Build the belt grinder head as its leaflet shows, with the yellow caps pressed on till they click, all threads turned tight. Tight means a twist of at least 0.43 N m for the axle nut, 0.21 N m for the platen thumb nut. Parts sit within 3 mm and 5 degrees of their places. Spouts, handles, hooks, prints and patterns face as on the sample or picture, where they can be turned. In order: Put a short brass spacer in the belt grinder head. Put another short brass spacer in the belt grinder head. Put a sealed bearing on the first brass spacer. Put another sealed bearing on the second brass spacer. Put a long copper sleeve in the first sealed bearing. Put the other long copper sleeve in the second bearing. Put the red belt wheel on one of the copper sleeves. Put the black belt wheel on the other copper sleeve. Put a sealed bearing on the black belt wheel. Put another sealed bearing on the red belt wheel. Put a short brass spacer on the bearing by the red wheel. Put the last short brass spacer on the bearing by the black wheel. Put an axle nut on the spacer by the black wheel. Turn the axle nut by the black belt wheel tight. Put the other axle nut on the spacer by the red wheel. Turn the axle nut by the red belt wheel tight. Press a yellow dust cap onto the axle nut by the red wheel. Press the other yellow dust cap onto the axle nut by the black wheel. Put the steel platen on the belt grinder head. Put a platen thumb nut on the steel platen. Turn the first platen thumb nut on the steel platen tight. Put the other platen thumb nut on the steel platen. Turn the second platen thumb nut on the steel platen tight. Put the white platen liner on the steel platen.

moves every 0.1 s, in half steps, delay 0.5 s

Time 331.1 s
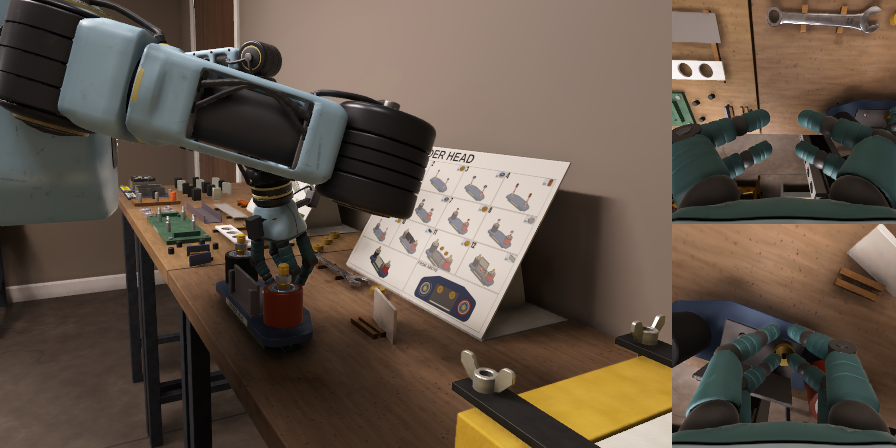C512 R484566446514598511559501419007t519489631i519511631m481511631r481489631e509512370 L464532516500600499548499412024t519520609i519480609m481481609r481520609e391484538

R498494504500456494500m500502501
R496494511502404490500m500501500
R495494515504370489500m500500499r500500499
R491496514504354489500
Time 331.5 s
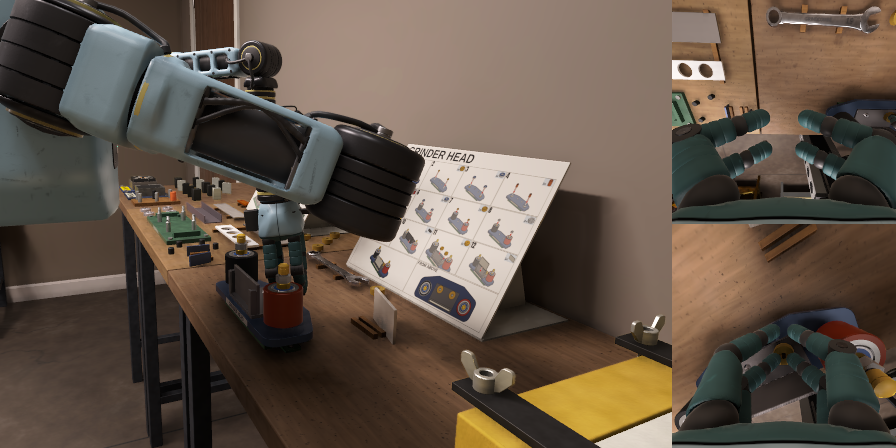C512 R485566443513599499489500401007t519489631i519511631m481510632r481489632e507517373 L464532516500600499548499412024t519520609i519480609m481481609r481520609e391484538

R488496513506348489500
R485498510509346492500
R481498506510346494500
R482498500513346497500
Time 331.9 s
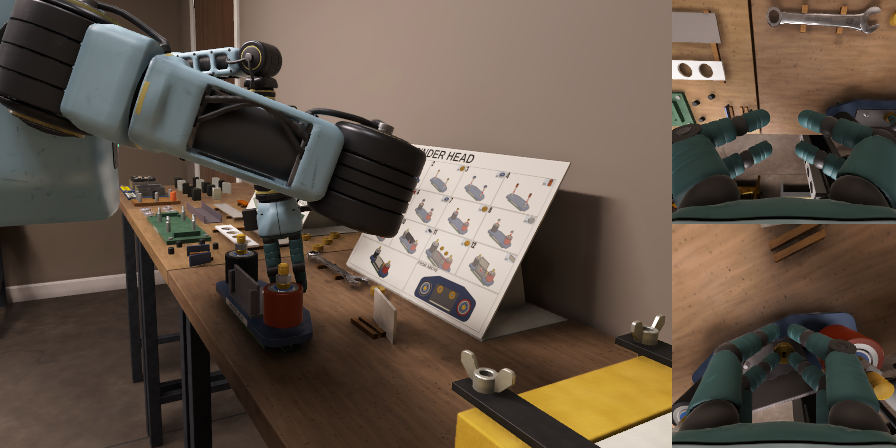C512 R484565444516599505527501404007t519489631i519511631m481512632r481488633e508514372 L464532516500600499548499412024t519520609i519480609m481481609r481520609e391484538

R482498497513346499500
R482496494514346501500
R484498490512346505500
R486498491511372506500
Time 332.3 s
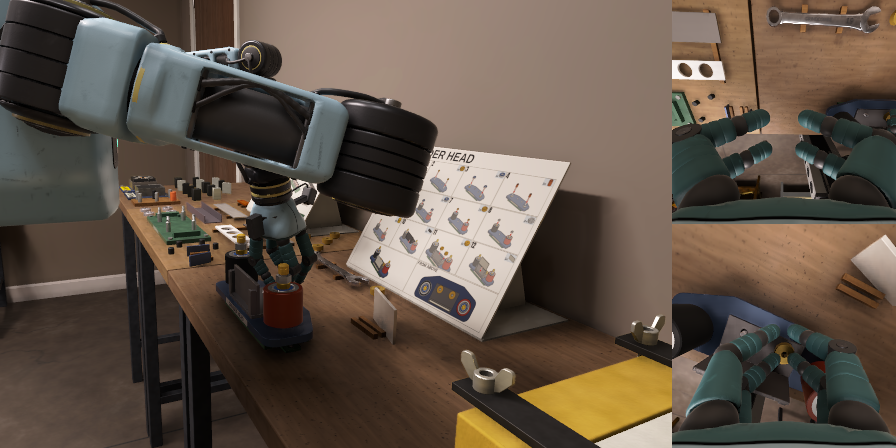C512 R482565447510597521591500458007t519489631i519511631m481511631r481488632e510509367 L464532516500600499548499412024t519520609i519480609m481481609r481520609e391484538

R492498494508418503500
hold
hold
R499498498500496500500
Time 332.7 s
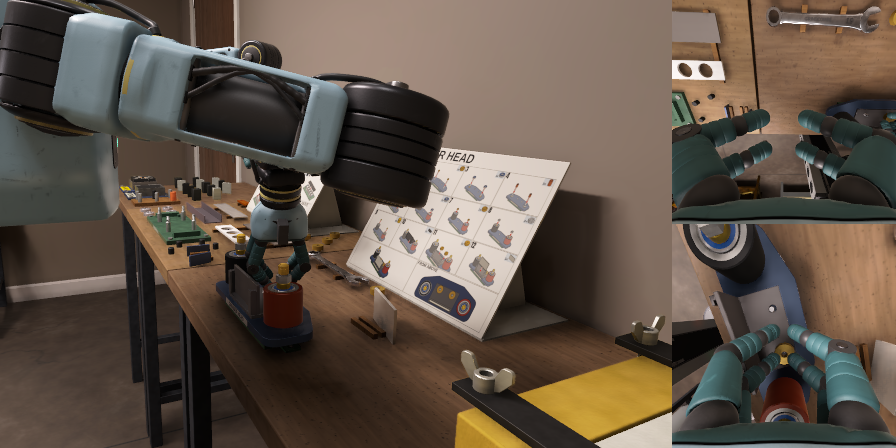C512 R479565447488596526591500542007t519489631i519511631m481512631r481488632e510507360 L464532516500600499548499412024t519520609i519480609m481481609r481520609e391484538

hold
hold
R499508498
R499516498500508500500
